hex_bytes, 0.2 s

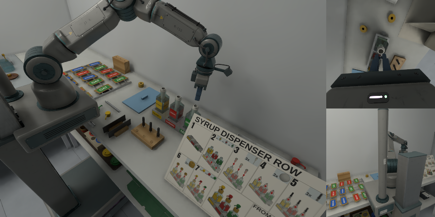R 180 413 584, 0 100 0, -30 0 -95, 10. Base. Camera 648, 4 64 76, 100 -6 0

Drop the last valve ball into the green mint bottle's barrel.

801807839800800800FFF800800800
